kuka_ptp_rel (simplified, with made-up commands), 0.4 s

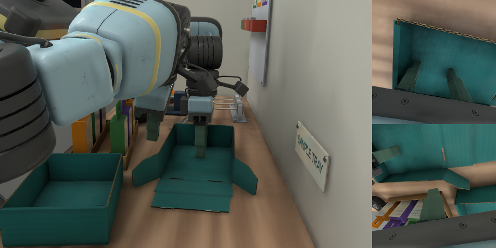R joints 118 48 -74 123 107 -82 78, 403 -119 927, -12 38 -92, -8 -92 -38, 0. L joints 131 15 -100 96 -83 81 -104, 490 18 854, 1 0 -100, -6 -100 0, 50. Torso joints 330. Base. Camera 499 -756 1124, -5 96 -27, 100 6 2

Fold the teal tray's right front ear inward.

R: PTP_REL {A1 0.16, A2 2.76, A3 -0.45, A4 3.19, A5 2.94, A6 0.43, A7 0.48}
R: GRIP(0.5)
L: PTP_REL {A1 -0.85, A2 -0.23, A3 -0.64, A4 -0.52, A5 -0.80, A6 -0.74, A7 -0.22}
L: GRIP(50.7)
SET_torso({t1 -1.2})
